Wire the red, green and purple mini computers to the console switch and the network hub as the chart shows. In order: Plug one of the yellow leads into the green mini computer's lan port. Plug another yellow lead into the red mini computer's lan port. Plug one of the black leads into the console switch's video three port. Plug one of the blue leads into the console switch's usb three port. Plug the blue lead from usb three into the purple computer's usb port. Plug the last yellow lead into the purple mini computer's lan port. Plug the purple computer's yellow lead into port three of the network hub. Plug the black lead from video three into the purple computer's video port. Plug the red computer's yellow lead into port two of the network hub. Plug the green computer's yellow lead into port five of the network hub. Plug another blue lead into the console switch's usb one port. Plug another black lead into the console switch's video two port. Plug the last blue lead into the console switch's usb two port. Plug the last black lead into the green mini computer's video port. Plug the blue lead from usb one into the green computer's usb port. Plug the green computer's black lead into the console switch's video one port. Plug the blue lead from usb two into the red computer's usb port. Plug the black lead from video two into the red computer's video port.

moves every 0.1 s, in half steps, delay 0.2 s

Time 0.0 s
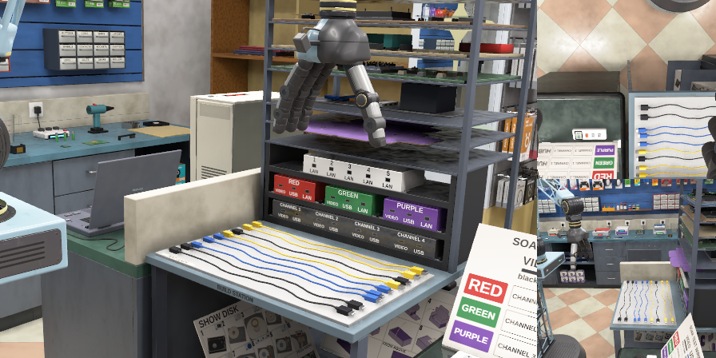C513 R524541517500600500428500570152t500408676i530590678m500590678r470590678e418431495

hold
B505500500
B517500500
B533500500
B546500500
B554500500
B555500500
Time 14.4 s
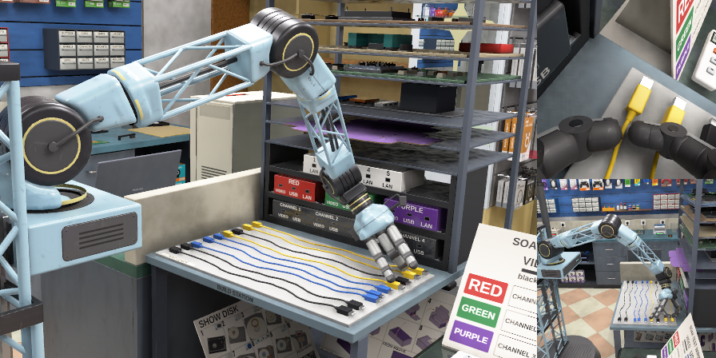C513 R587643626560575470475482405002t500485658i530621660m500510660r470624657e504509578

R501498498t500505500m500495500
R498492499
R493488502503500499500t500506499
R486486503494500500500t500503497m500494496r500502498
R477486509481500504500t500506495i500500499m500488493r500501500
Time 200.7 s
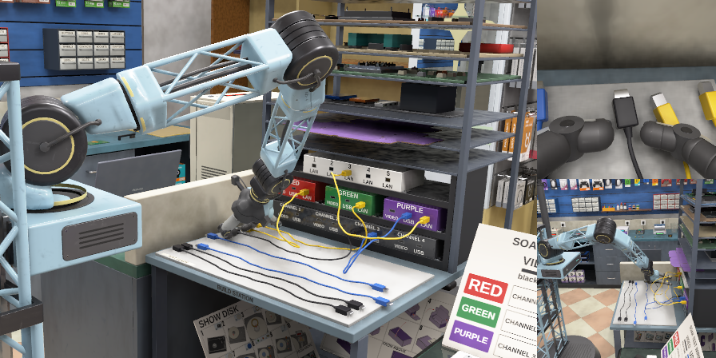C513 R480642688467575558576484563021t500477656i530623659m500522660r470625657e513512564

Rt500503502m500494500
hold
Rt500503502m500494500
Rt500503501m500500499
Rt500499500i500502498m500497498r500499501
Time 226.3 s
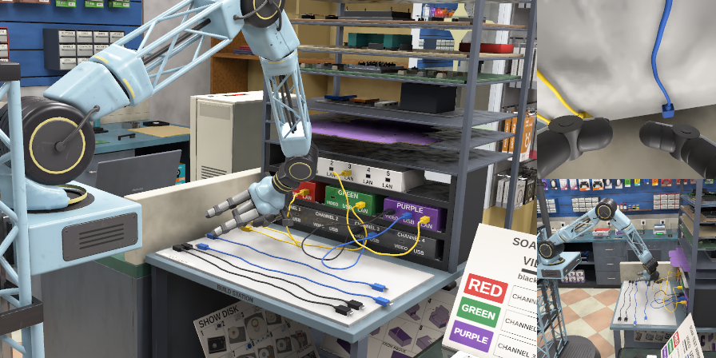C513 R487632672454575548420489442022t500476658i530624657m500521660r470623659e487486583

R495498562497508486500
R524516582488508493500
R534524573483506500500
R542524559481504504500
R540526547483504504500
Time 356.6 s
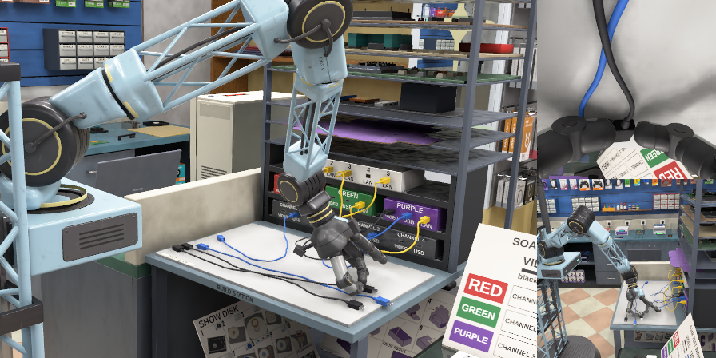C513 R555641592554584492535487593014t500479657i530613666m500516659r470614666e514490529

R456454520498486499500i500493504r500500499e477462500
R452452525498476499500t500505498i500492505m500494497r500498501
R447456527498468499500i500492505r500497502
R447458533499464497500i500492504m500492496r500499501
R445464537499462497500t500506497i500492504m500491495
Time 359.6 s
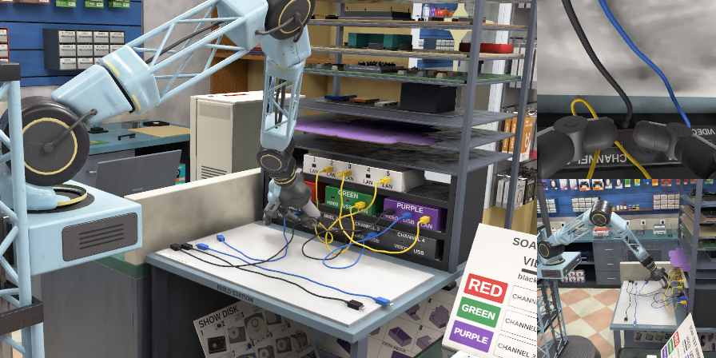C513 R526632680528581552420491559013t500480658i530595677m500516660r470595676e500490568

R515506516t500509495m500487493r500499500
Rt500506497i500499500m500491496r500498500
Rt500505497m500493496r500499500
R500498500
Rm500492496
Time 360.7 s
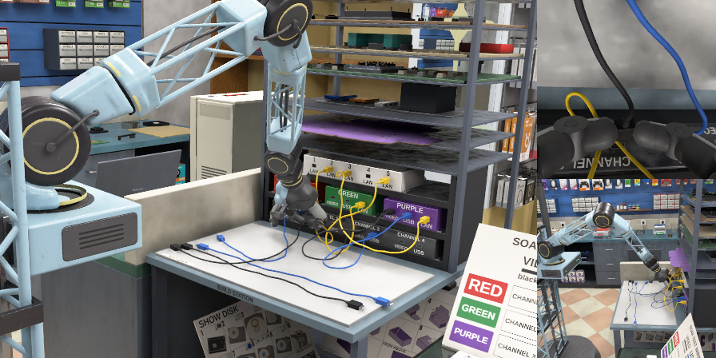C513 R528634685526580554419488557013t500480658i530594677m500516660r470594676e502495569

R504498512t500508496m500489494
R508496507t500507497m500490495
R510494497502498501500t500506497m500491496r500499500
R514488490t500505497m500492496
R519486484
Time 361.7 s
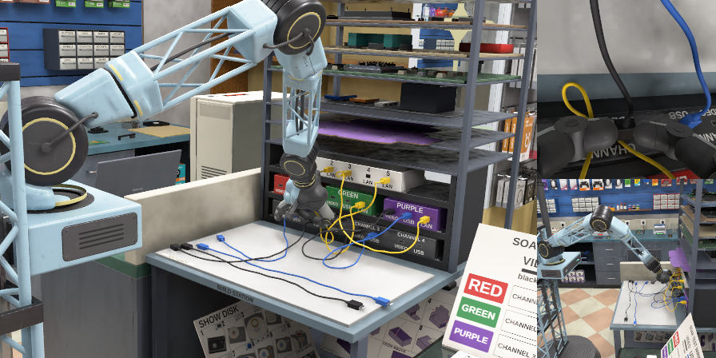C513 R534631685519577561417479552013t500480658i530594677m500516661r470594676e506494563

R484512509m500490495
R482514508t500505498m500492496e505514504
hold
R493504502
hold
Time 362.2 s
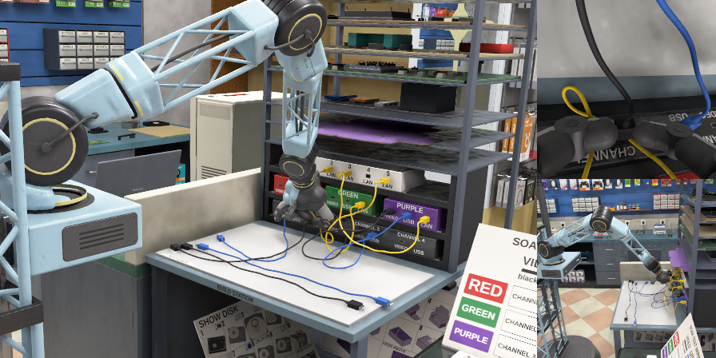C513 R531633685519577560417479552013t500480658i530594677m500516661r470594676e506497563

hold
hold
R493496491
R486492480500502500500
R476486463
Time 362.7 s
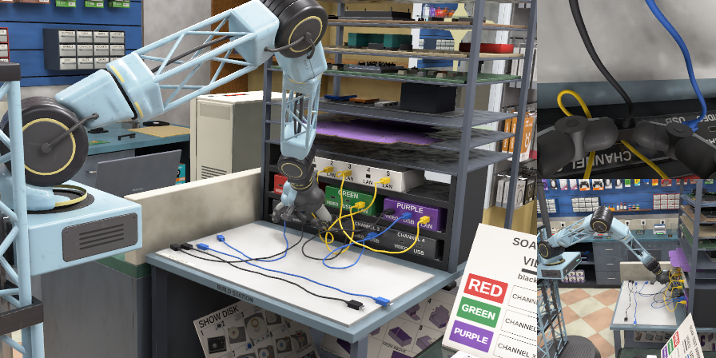C513 R531633685519577560417479552013t500480659i530594677m500516661r470594676e507497562

R465484450
R461486445
R463488441499500502500t500506497m500491496
R474494445m500490495
R488500448t500507496m500488494
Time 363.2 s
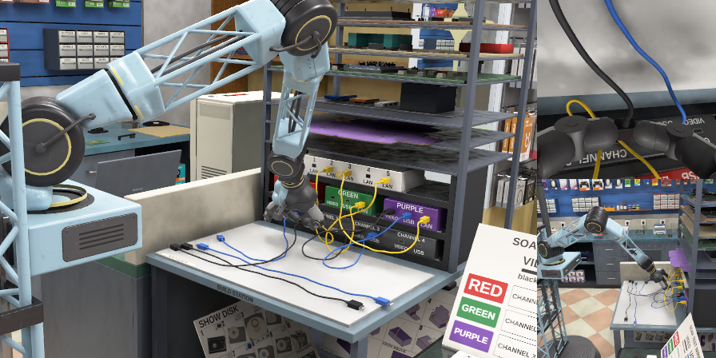C513 R524630676520577560418480553013t500480659i530594677m500516661r470594676e511495551

R504506456t500508496m500487493
R512506468t500505497m500491495e508500473
R511504483m500492496e502498488
R504502495e499498497
Re499500502
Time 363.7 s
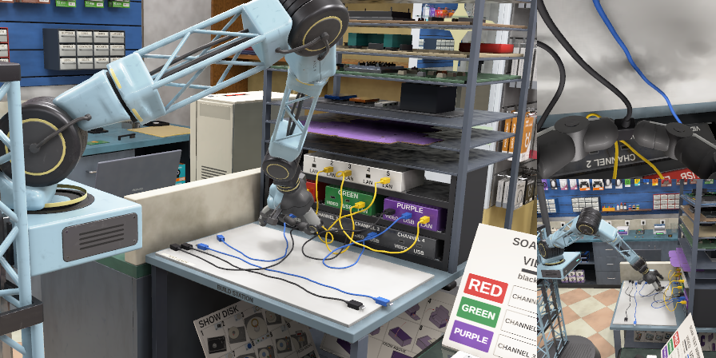C513 R522630663519578560418479553013t500480659i530594677m500516661r470594676e514495539

hold
R502500501
R514500508
R528500515
R538500525
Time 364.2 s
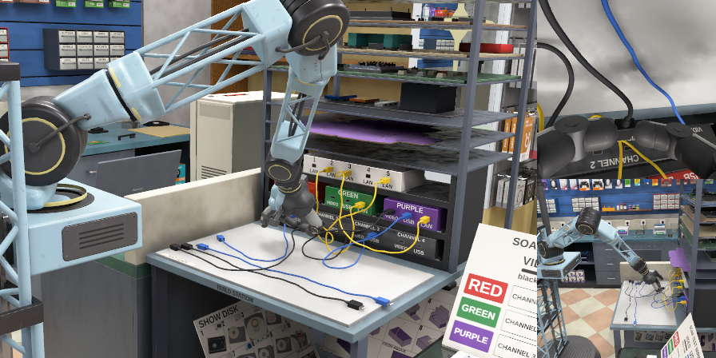C513 R523630663519578560418479553013t500480659i530594677m500516661r470594676e514495540

R539500532
R536500535
R527500536
R512502535
R500502534
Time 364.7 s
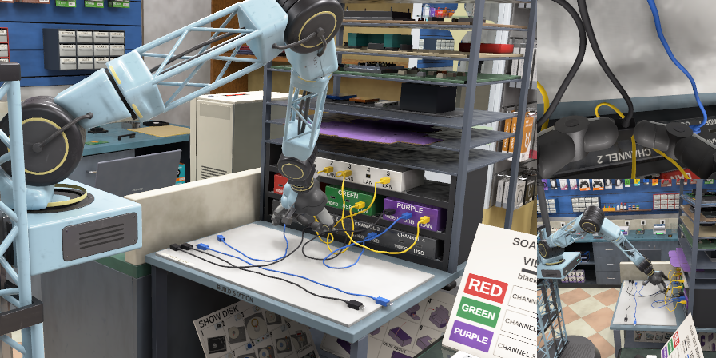C513 R532630670519578560418479553013t500480659i530594677m500516661r470594676e511494549

R484502537
R472502539e486504536
R466502538e487504534
R464504538e490508532
R466504534e491508529
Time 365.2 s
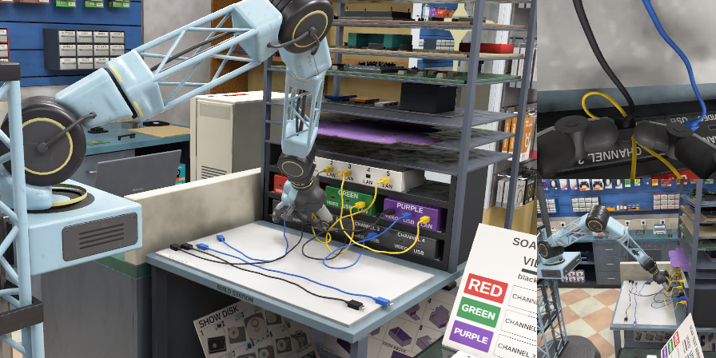C513 R529631680519578560418479553013t500480659i530594677m500516661r470594676e507495559

R472506528
R492504514
R515504499
R530504488
R534504485
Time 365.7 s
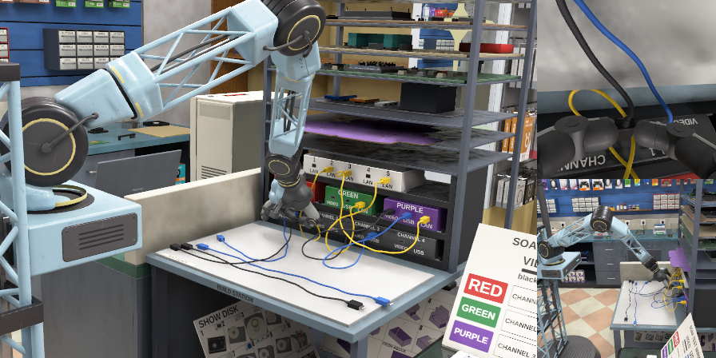C513 R524632687519578560418479553013t500480659i530594677m500516661r470594676e506496564

R525502490
R515500495
R507500498
hold
hold
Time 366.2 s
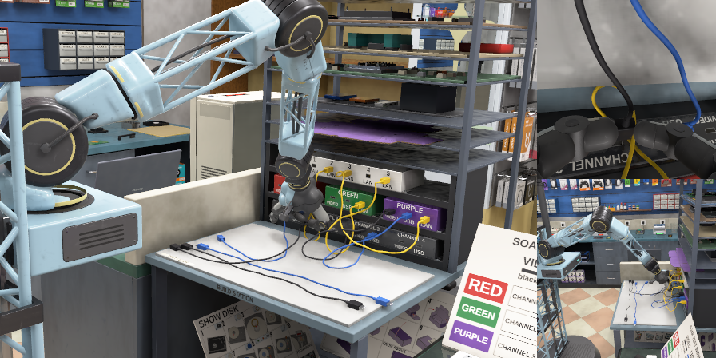C513 R530633684519578560418479553013t500480659i530594677m500516661r470594676e507497562

hold
R503498503500498500500
R508498507
R509500510502496501500
R509500510
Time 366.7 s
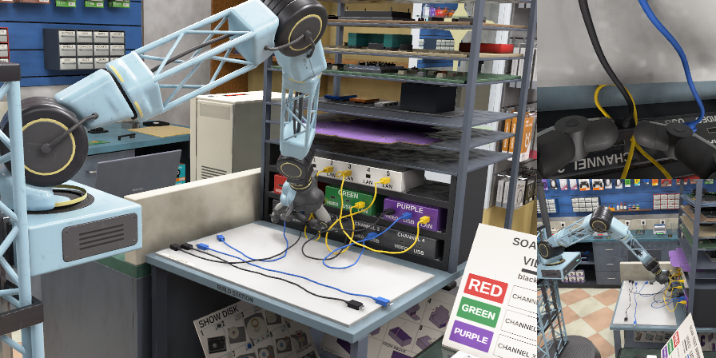C513 R531633685518578560417479552013t500480659i530594677m500516661r470594676e506496564

R509500505
R506498507
R502500505
R504500506
R502500505
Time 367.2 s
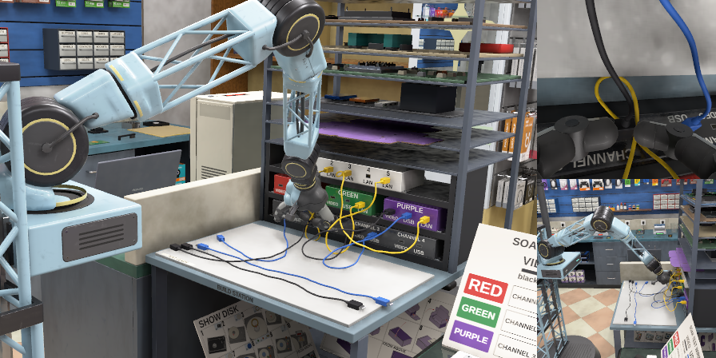C513 R533633687517577561417478551013t500480659i530594677m500516661r470594676e505497565

R502500505
Rm500491495
Rt500506497m500489495
Rt500507496m500488493
Rt500508496m500487493
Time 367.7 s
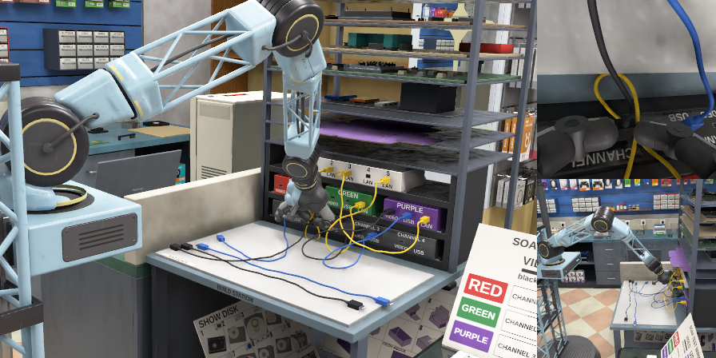C513 R533633688517577561417478551013t500480658i530594677m500516661r470594676e505497566

Rt500511494i500502499m500483490r500502499
R505500504t500516491i500503498m500475484r500503499
R508498507t500518489i500502499m500473481r500502500
R509498510m500472481r500500501
R508498512i500499501r500498501
R510498512
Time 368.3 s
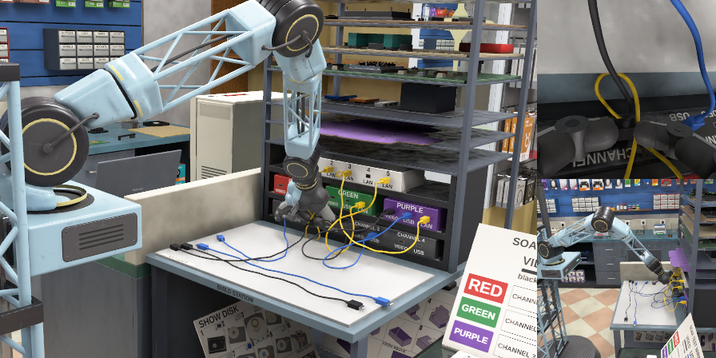C513 R533633688517577561417478551013t500481658i530596675m500517661r470598675e505497567

R512498513
R513500516
R515502516
R513502516
R515502516
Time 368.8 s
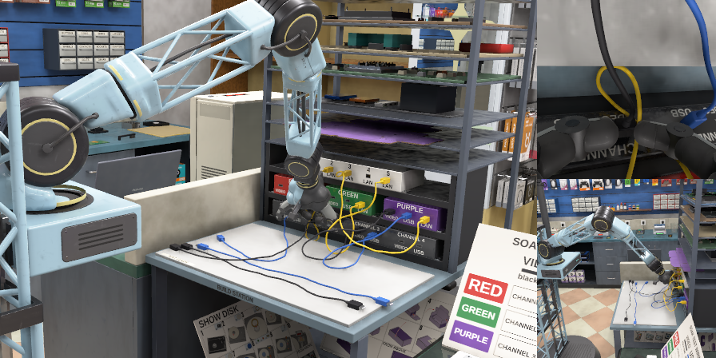C513 R534632689517577562416479550013t500481658i530595676m500517661r470597675e505498567

R514502518
hold
hold
hold
hold
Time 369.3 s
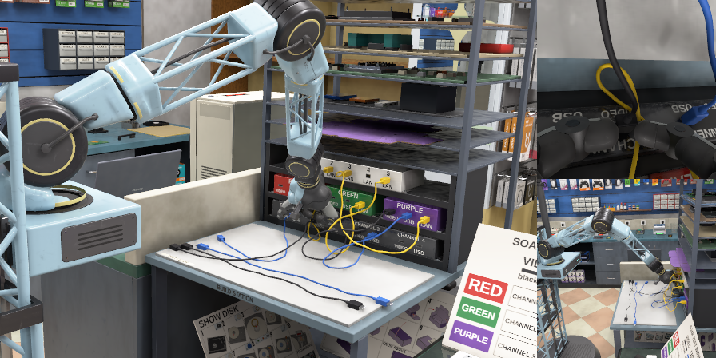C513 R535631690518575564415479549013t500481658i530595676m500517661r470598675e508500564

hold
R499508513
hold
R493506506495504507500i500499500m500468479
R491498501499502504500t500515491m500469480r500495502
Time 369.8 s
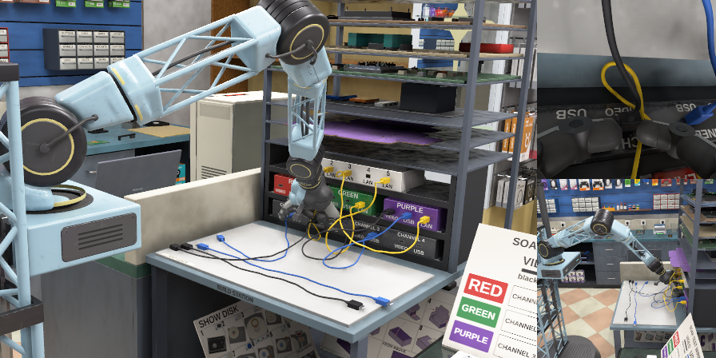C513 R536631690519575564414480548012t500484657i530596676m500519663r470601673e508501563

R492500499498502506500t500511493i500507496m500476484r500502499
R494502500t500502498i500519489m500489492r500512494
Rt500496500i500520488m500500496r500523485
R495500502t500496500i500517489m500501496r500521485
Rt500496500i500513491m500502497r500519485
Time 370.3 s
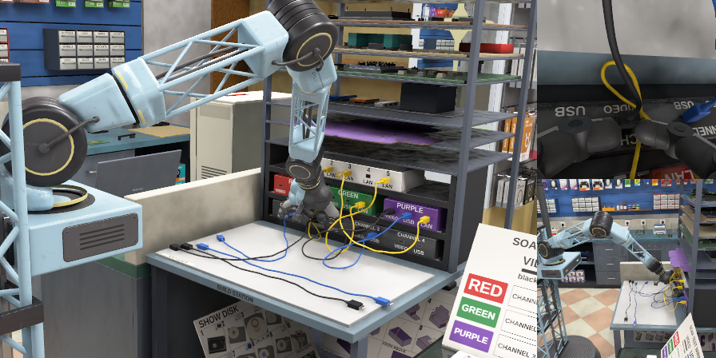C513 R536631690519573565414480547012t500483658i530601673m500518663r470603672e511503560

R496500500497502503500i500510493m500502499r500513489
Rt500499500i500507494m500501500r500505496
R501500496t500499500m500501501r500498502
R498496493i500502498
R494492487t500498500i500505496m500502501r500497503
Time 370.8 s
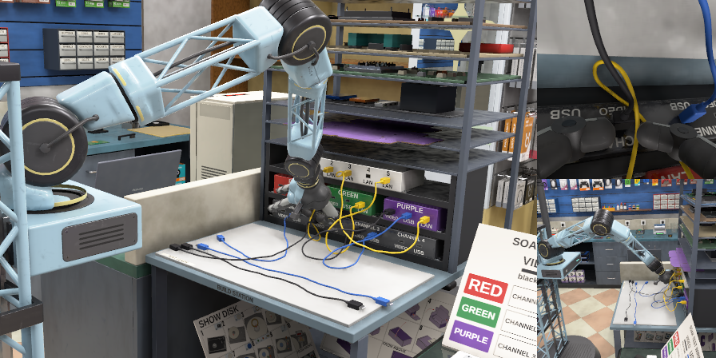C513 R535631690518575564415479548018t500478658i530622659m500519659r470629653e509500563

R491486479m500502500
R488482476i500503497r500499501
R485478471
R484476468
R490484477
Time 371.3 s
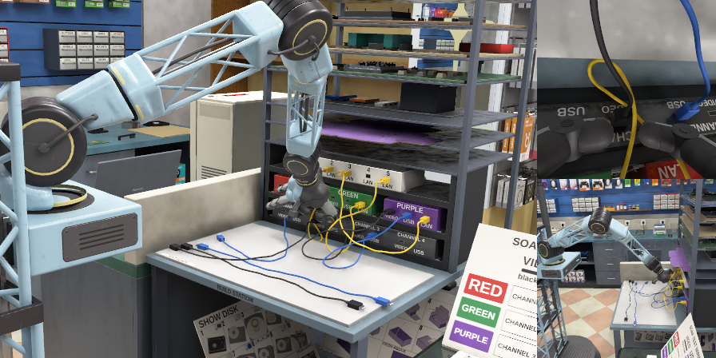C513 R533628686518575564415479549021t500477658i530625656m500521660r470625657e509496557

hold
hold
hold
R488492487
R477486472
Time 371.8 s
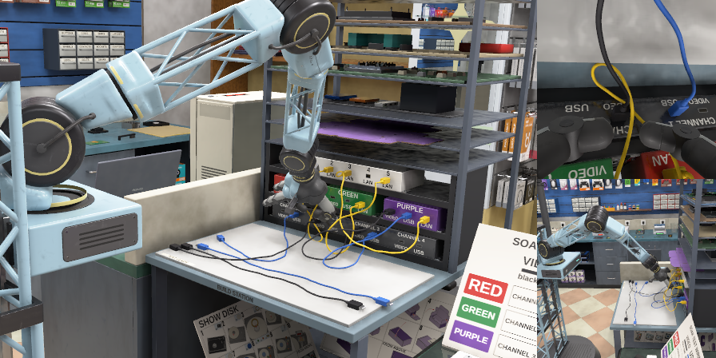C513 R531625682518575564415479549022t500477658i530625657m500521660r470625657e509495554

R466480459
R462478453e503478452
R455476449
R449472442
R448468433
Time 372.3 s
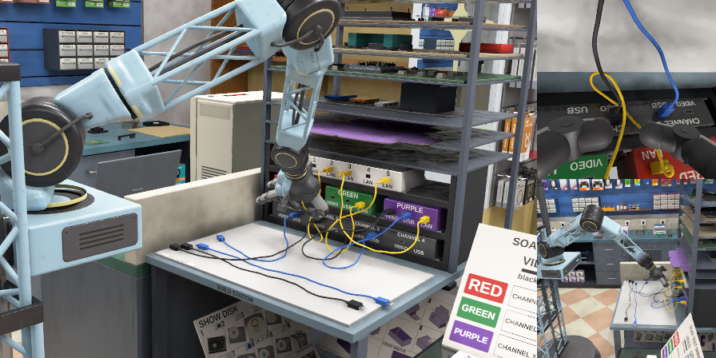C513 R524621673518575564415480549022t500477658i530625657m500521660r470625657e511490543

R452466428499502502500
R460470431494512504500
R472474438491524507500
R485478445488530508500
R494482448486534508500
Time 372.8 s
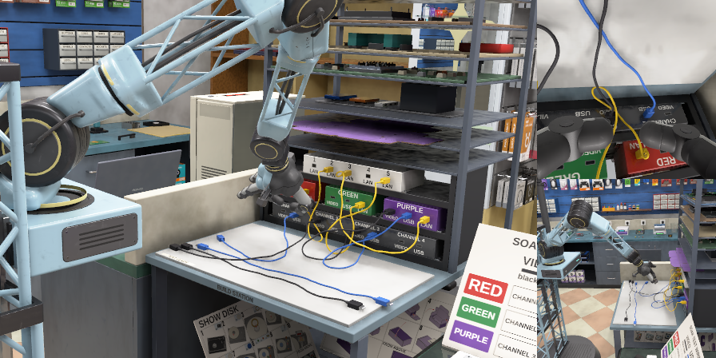C513 R512613656521576561418479554022t500477658i530625656m500521660r470625657e507480529

R501486451487534506500
R504490455487534506500e449444528
R511494455487536506500e453452527
R515494456487536506500e461462524
R518500453488536504500
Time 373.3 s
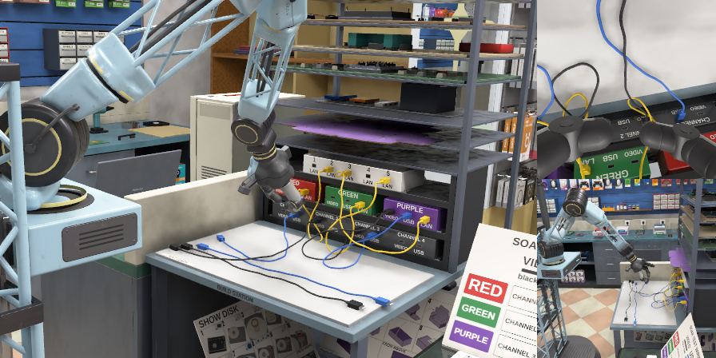C513 R512609642532583545439481577022t500477658i530625656m500521660r470625657e496467532

R522502453490536505500
R527504452490536503500
R531506452490536503500
R534510451493536502500
R538512450493536502500
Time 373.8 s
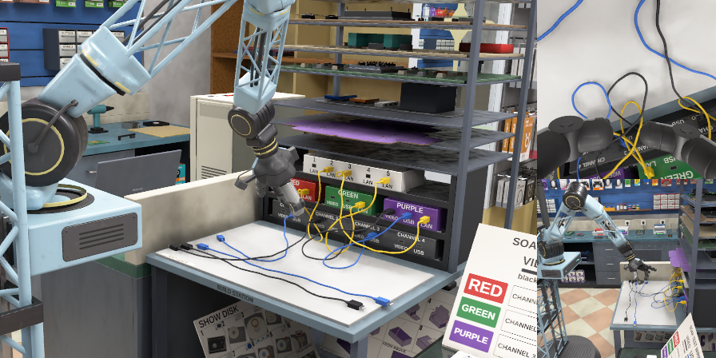C513 R518610629540588526468487594022t500477658i530625656m500521660r470625657e491462535

R541514449494538500500e511510500
R540516451496538499500
R541518449496536499500
R542518452496536499500
R541520454499536497500
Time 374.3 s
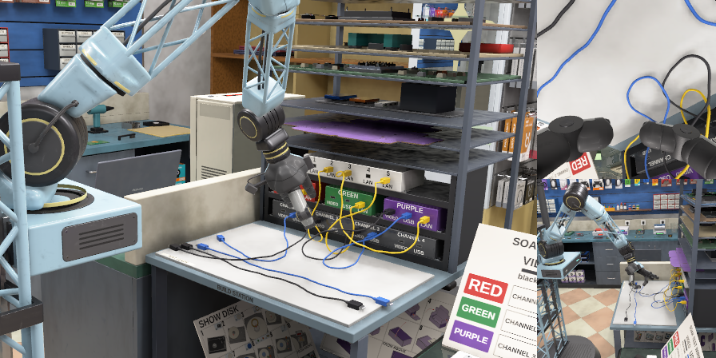C513 R528614616545589509500490600022t500477658i530625656m500521660r470625657e493465535

R541522454500536496500e521522502
R541522454498536495500
R539522455498536495500
R537524459500536496500
R535524458500536496500
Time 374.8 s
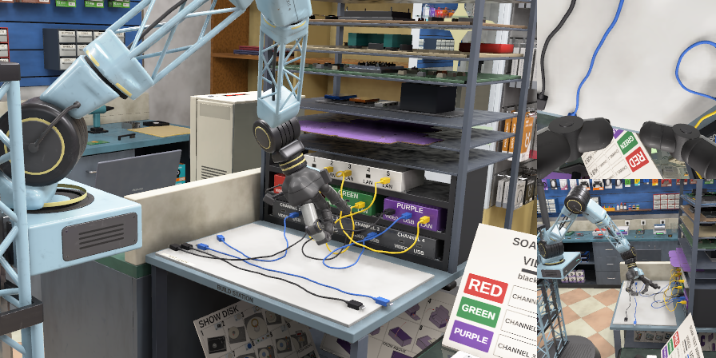C513 R538618604547588494529491595022t500477658i530625656m500521660r470625657e497469535

R536524456500536496500e522530504
R535524460498536495500e522530504
R533526459498536495500e521530508
R534526462498532495500e521530508
R531526465498528495500e519530505
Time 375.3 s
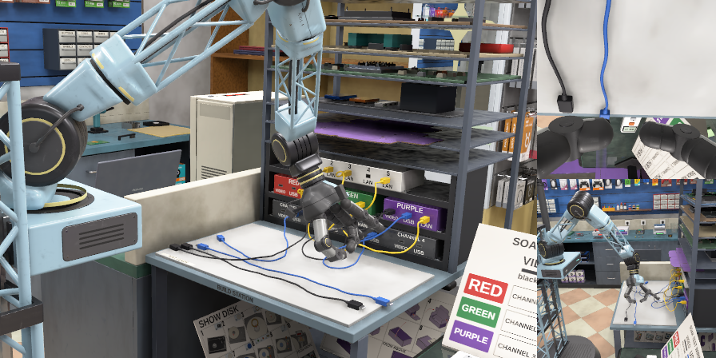C513 R547625593546586478559489580022t500477658i530625656m500521660r470625657e502475536

R528526466498524495500e518528503
R525528469500514496500
R523526473501506498500
R516518480
hold
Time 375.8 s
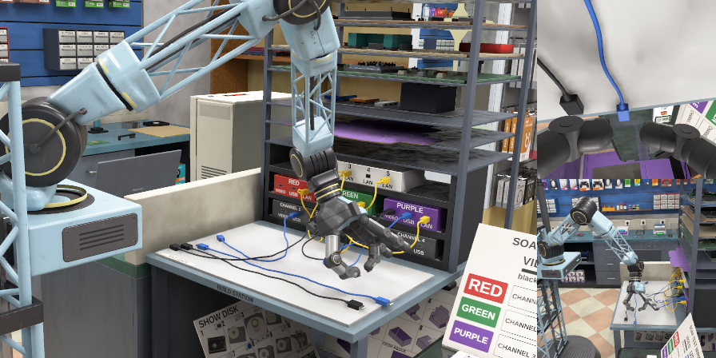C513 R555632583543584467575487564022t500477658i530625656m500521660r470625657e508483537

hold
hold
R507504494500488500500t500498500m500502500
R513508488500478500500
R515510482500474500500
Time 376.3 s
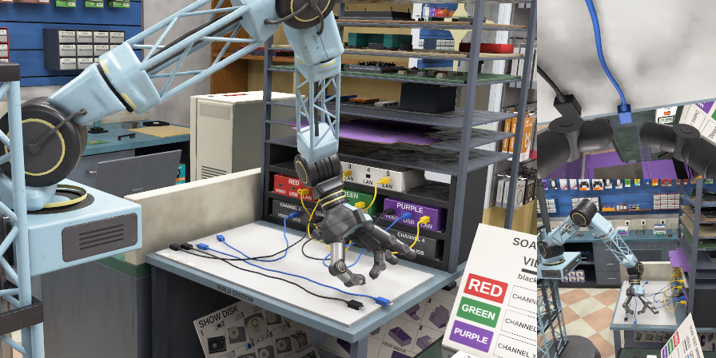C513 R557634581543584467575487565022t500476658i530625656m500521660r470625657e508484536

R515510482500472500500e504496474
R515512484500472500500e505498470
R515510484500474500500
R515510482500474500500
R516512485502474501500
